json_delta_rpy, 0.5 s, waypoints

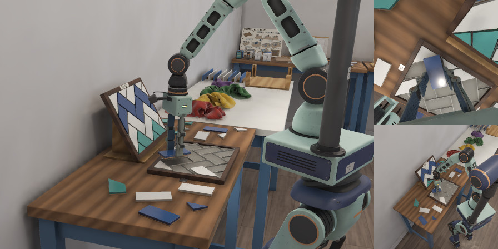R 419 200 68, 0 1 -100, 96 -27 0, 47. Base. Camera -536 1175 554, 65 -70 -29, -72 -69 4

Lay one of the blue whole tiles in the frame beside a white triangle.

{"arm": {"position": {"x": -2.0, "y": -14.1, "z": -11.9}, "rotation": {"roll": -0.4, "pitch": 0.2, "yaw": -1.0}, "grip": 0.30}, "base": {"forward": 0.0, "left": -0.2, "turn_left": 0.0}}
